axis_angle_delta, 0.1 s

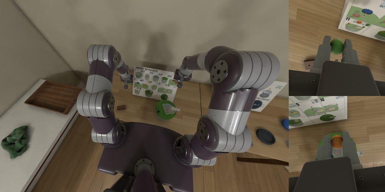R 481 -137 332, 26 -1 -97, -3 -100 0, 22. L 495 246 207, 27 4 -96, 5 -100 -3, 24. Base. Camera 7 12 871, 50 10 -86, 20 -98 0

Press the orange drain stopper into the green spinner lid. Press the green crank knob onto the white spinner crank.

right position: 0.2 0.1 -0.1; rotation: -0.60 0.79 -0.11 0.1; gripper: 0.0
left position: 0.1 0.0 -0.1; rotation: -0.68 0.73 -0.01 0.1; gripper: 0.0
base: -5.2 -2.7 -1.1
